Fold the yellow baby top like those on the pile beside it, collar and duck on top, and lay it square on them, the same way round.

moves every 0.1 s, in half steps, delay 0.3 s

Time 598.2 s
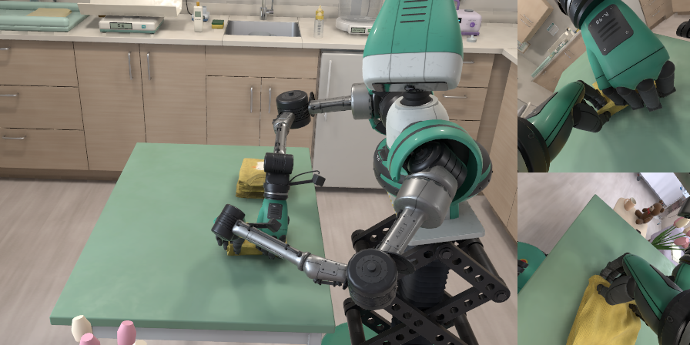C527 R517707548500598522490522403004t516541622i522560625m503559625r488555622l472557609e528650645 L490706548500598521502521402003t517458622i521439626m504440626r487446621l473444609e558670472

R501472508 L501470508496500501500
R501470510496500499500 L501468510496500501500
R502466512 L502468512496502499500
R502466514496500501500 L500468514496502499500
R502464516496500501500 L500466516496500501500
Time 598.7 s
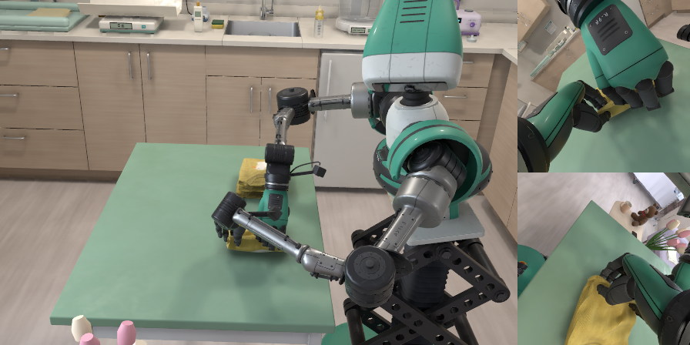C527 R518700550501598519489518402004t516541622i521560625m503559625r488555622l472557609e529648649 L491699550500598518502518402003t517458622i521439626m505440626r487446621l472445609e556667472

R502462518496500499500 L503464520494500501500
R503462520496500499500 L503462522
R503460522494500501500 L503460522496500501500
R503460522494500501500e506482529 L503460524494500501500
R503458522496502501500 L504460526494500501500e475480511
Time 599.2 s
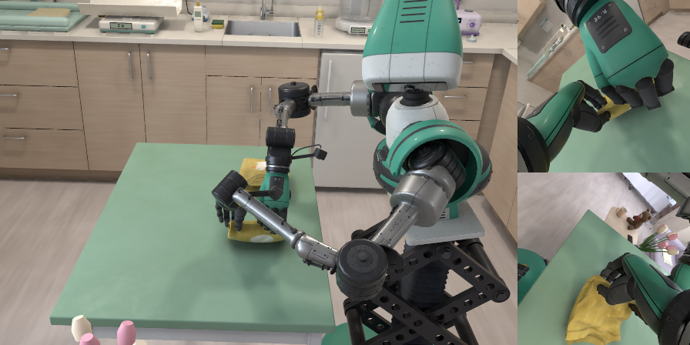C527 R518691554501599515489515402004t516541622i521560625m503559625r488555622l472557609e530645655 L491690554500599514501514401003t517458622i521439626m505440626r487446621l472445609e552665474

R505458524496502499500 L503458524494500499500
R505456524494500499500 L503458524
R503456522 L503458524496500501500r500501500
R503454520496500501500l501499500 L505456522494502501500
R504454518496500499500 L505454520494502501500
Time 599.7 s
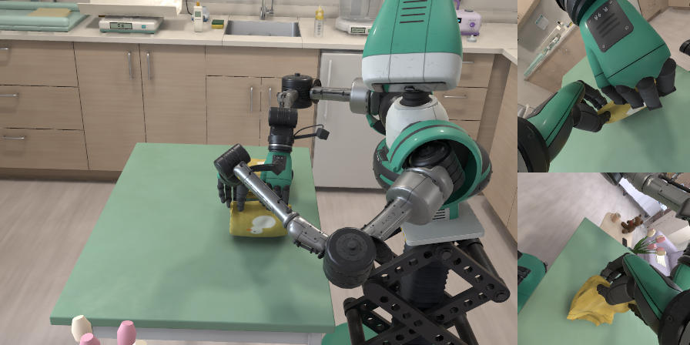C527 R519681560500600510488510401004t516541622i521560625m503559625r488555622l472557609e532641661 L492680559500600509501509400003t517458622i521439626m505441626r487446621l472445609e547661477

R504454518496500499500 L502456518496500501500m500510496
R504454516494500501500 L502456516496500501500
R504456514 L504454514496500499500
R503456510496502499500t503524489m501491496 L504456512496500499500i499519493
R503456508e503480506 L501458508496500501500
